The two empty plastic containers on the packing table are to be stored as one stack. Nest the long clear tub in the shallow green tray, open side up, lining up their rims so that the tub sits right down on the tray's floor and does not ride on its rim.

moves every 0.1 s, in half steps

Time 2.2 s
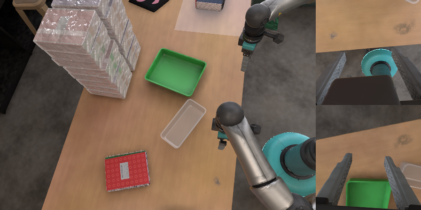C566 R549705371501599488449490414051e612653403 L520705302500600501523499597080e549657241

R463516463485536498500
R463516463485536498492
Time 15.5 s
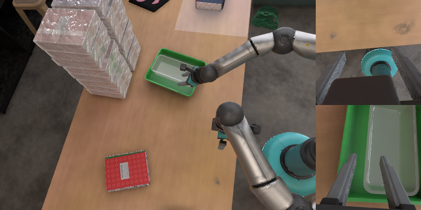C566 R483742383448578535547493588040e576671373 L520705302500600501523499597080e549657241

R532408475e524422528
R529418478
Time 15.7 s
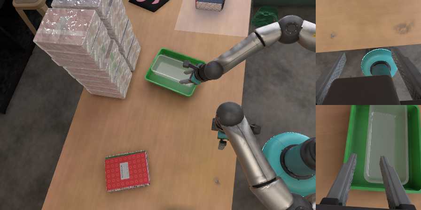C566 R487732380448578535547493588040e579662377 L520705302500600501523499597080e549657241

R520442485
R508474493
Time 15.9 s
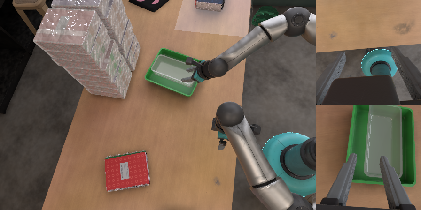C566 R489725378448578535547493588040e581657379 L520705302500600501523499597080e549657241

hold
hold
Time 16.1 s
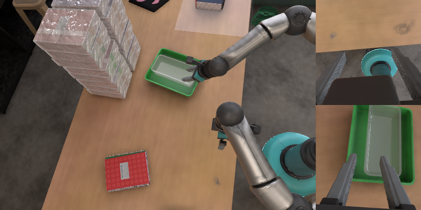C566 R490725378448578534548493588040e581657379 L520705302500600501523499597080e549657241

hold
hold
